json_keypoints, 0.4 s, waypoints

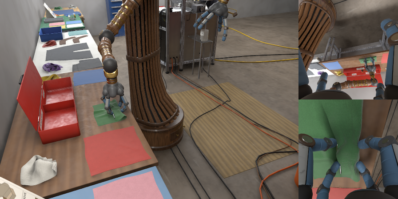R 202 -836 871, 0 0 -100, 99 10 0, 76, tips 0 -51 177, 46 0 176, 1 45 176, -46 -1 176. L 561 -263 1241, -29 -18 -94, 94 -22 -25, 195, tips 0 110 179, 146 0 157, 0 -110 179, -146 0 157. Base. Camera 984 -1693 1599, -46 73 -51, 86 51 -3
{"right": {"points": [201.9, -835.7, 991.3, 154.3, -840.6, 871.2, 250.0, -830.7, 871.4], "thumb": [0.0, -51.0, 176.6], "index": [45.7, 0.3, 175.5], "middle": [0.7, 44.8, 175.9], "ring": [-46.1, -0.6, 176.2]}, "left": {"points": [595.3, -240.5, 1353.4, 662.1, -286.5, 1214.0, 458.9, -238.9, 1267.3], "thumb": [0.0, 109.7, 178.9], "index": [146.0, 0.0, 157.4], "middle": [0.0, -109.8, 178.8], "ring": [-146.0, 0.0, 157.4]}, "base": [0.0, 0.0, 0.000]}

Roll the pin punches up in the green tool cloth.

{"right": {"points": [204.3, -833.4, 991.4, 159.5, -838.0, 871.3, 249.6, -828.6, 871.5], "thumb": [0.0, -46.8, 176.8], "index": [43.4, 0.4, 176.9], "middle": [-0.1, 42.0, 176.5], "ring": [-42.2, 0.1, 176.7]}, "left": {"points": [595.5, -241.2, 1353.0, 662.3, -287.1, 1213.6, 459.2, -239.5, 1267.0], "index": [145.7, 0.0, 158.2], "ring": [-145.6, 0.0, 158.3]}, "base": [0.4, -0.4, 0.000]}
